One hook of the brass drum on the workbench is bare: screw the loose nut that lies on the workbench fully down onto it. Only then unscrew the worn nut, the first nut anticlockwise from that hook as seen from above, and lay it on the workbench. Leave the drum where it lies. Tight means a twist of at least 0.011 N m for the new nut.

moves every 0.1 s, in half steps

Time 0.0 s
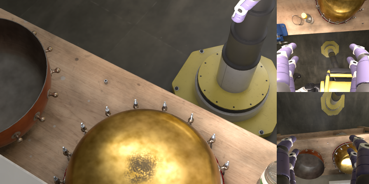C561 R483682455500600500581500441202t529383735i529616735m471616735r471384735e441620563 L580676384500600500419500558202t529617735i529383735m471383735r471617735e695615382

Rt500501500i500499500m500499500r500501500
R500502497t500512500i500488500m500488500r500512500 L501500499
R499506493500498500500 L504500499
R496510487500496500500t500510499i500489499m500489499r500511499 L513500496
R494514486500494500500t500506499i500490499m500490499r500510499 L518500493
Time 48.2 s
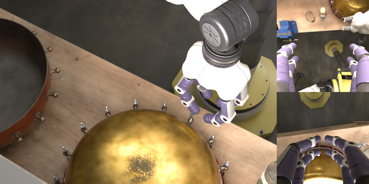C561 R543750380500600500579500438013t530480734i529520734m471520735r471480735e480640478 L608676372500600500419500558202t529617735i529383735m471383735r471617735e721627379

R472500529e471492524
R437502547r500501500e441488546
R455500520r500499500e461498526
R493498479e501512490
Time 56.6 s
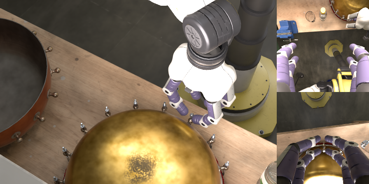C561 R534751380500600500579500439013t530480734i529520734m471521735r471480735e475642479 L608676372500600500419500558202t529617735i529383735m471383735r471617735e721626380

R513500481e517506486
R524500498e513494496
R523502517e506488506
R524500515e507490504
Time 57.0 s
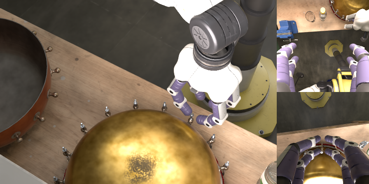C561 R538751380500600500579500438013t530480734i529520734m471520735r471478735e478642478 L608676372500600500419500558202t529617735i529383735m471383735r471617735e721626380

R528500505e513494496
R528500500r500503499e515498493
R516500504e506498497
R473500530r500503499e471492524
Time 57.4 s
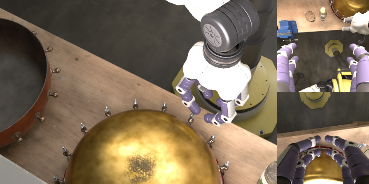C561 R543751381499600500579500438013t530481734i529520734m471520735r471481735e480640477 L609676372500600500419500558202t529617735i529383735m471383735r471617735e721626380

R438500546r500501500e441486546
R452500520r500499500
R491498477
R501502459
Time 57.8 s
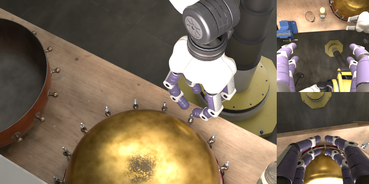C561 R536750383501600499579499439013t530481734i529520734m471520735r471481734e473640482 L608676373500600500419500559202t529617735i529383735m471383735r471617735e721626380

R487502462
R493502473e517510483
R513500481e521502487
R524500498e516494496
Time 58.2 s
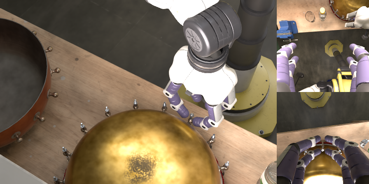C561 R536751378501600500579500438013t530481734i529520734m471520735r471480735e477643478 L608676372500600500419500559202t529617735i529383735m471383735r471617735e720626380

R523500517e506486506
R524500515e507488504
R530498504e513494496
R528502500r500503499e514500491
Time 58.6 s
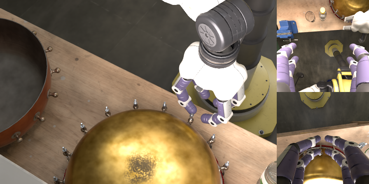C561 R542751381500600500579500438013t530480734i529520734m471520735r471478735e479641478 L608676372500600500419500558202t529617735i529383735m471383735r471617735e721626380

R516500504e504498499
R473500530e469492526
R440500547e443486547
R454500519r500499500
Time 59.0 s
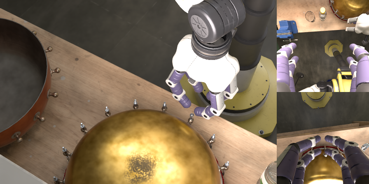C561 R535751387500600499579500438013t530480734i529520734m471520734r471481734e475639482 L608676373500600500419500559202t529617735i529383735m471383735r471617735e721627380

R491500477
R501502459
R487502462
R491500472e517508483
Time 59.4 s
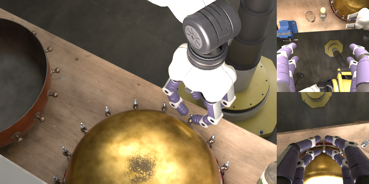C561 R534751380500600500579500439013t530480734i529520734m471521735r471480734e475642479 L608676372500600500419500558202t529617735i529383735m471383735r471617735e721627380

R511500480e521500487
R524500498
R524502518
R526500517
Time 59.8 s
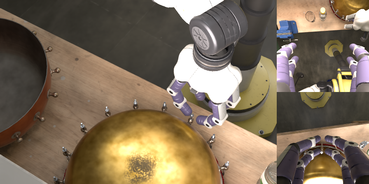C561 R538751380500600500579500438013t530480734i529520734m471520735r471478735e478642478 L608676372500600500419500558202t529617735i529383735m471383735r471617735e721627380

R528498505r500503500
R528500500
R516500504
R472500529r500502499e472486526
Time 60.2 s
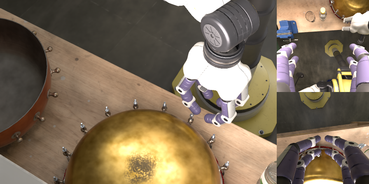C561 R543751381499600500579500438013t530481734i529520734m471520735r471481735e480641477 L608676372500600500419500558202t529617735i529383735m471383735r471617735e721626380

R437500547e445482547
R454500519r500499500e462496527
R493500479e503514489
R501500459e518520473
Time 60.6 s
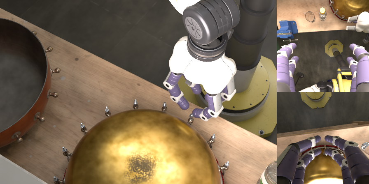C561 R536751383501600499579499439013t530481734i529520734m471520735r471481734e473640482 L608676372500600500419500559202t529617735i529383735m471383735r471617735e721626380

R487502462e514518477
R493502473e515512481
R511500480e520504486
R524500498e513496496
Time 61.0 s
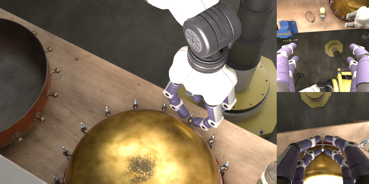C561 R536751378501600500579500438013t530480734i529520734m471520735r471480735e477643478 L608676372500600500419500559202t529617735i529383735m471383735r471617735e721626380

R523502517e506488506
R526500517e507488504
R531498505r500503499e513494496
R530500498e514498491
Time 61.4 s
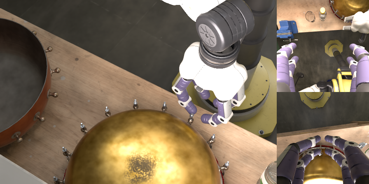C561 R542751381500600500579500438013t530480734i529520734m471520735r471479735e479641478 L608676372500600500419500558202t529617735i529383735m471383735r471617735e721626380

R516502504e504498499
R471500530e469492526
R437500547e441486549
R454498519r500499500
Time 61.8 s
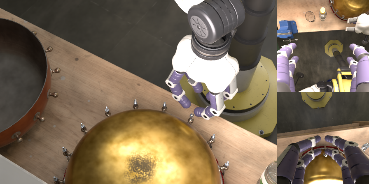C561 R535751387500600499579500438013t530480734i529520734m471520734r471481734e475639482 L608676373500600500419500559202t529617735i529383735m471383735r471617735e721627380

R493500479
R501502459
R485502463
R490500482
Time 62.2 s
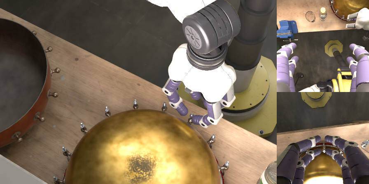C561 R534751380500600500579500439013t530480734i529520734m471522735r471480734e475642479 L608676372500600500419500558202t529617735i529383735m471383735r471617735e721627380

R507500493
Rm500497499e511492497
R506500500
Rm500499500
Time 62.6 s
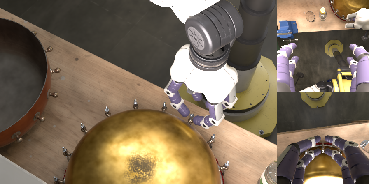C561 R536751380500600500579500438013t530480734i529520734m471519734r471480734e476642478 L608676372500600500419500558202t529617735i529383735m471383735r471617735e721626380

L499500501
R500500497
R503502491
R507502487
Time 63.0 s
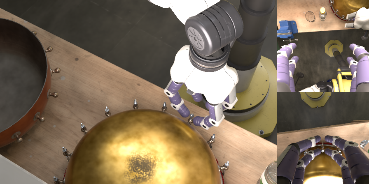C561 R536751379500600500579500438013t530480734i529520734m471519734r471480734e477642478 L608676373500600500419500558202t529617735i529383735m471383735r471617735e721626380

R511500500
R517500517r500501500
R526500517
R528500505r500503500e517492497
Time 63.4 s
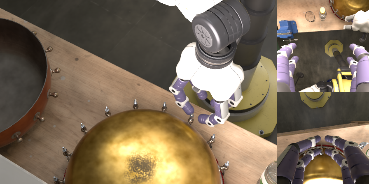C561 R540751381500600499579500438013t530480734i529520734m471519734r471478735e477642478 L608676373500600500419500559202t529617735i529383735m471383735r471617735e721626379

R528500500
R516500504r500504499
R472498529
R437500547r500500499e441486546
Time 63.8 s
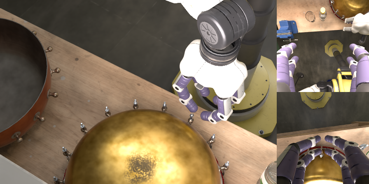C561 R539751384499600500579501438013t530481734i529520734m471519734r471482734e478640479 L609676372500600500419500558202t529617735i529383735m471383735r471617735e721627380

R454500519r500499500e462494527
R494500477e503512489
R502502460m500501500e520520474
R485502463e515516479
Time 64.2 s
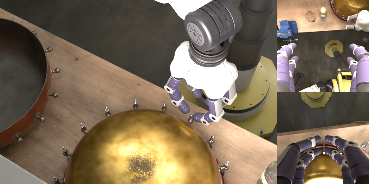C561 R535751381500600500579500439013t530480734i529520734m471521735r471481734e475641480 L609676372500600500419500558202t529617735i529383735m471383735r471617735e721626380

R493500473e514512483
R513500481e517504486
R524502498e513496496
R523502517m500499500e506488506
